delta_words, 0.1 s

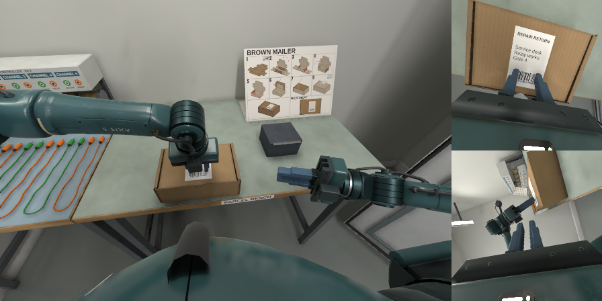R 138 343 252, -96 10 26, 8 99 -10, 12. L -78 388 309, -5 96 26, 99 2 12, 34. Base. Head -8 46. Camera 1334, 0 72 70, 100 0 0

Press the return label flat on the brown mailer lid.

R right 0 tipaway 0 L right 1 down 9 near 3 tipaway 0 B500500500
